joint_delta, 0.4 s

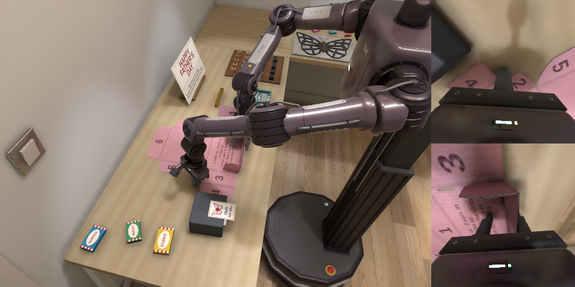R joints 75 20 -113 84 -53 -5 63, 436 -35 16, -4 17 -99, -100 -1 4, 47. L joints 80 16 -125 52 -53 14 5, 576 187 12, 0 0 -100, 77 -63 0, 0. Torso joints 797. Base. Camera 394 814 939, 12 -67 -74, -98 -20 2

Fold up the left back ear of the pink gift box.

R491492496476505516488501 L498487503492496501506500 T499 B500500500
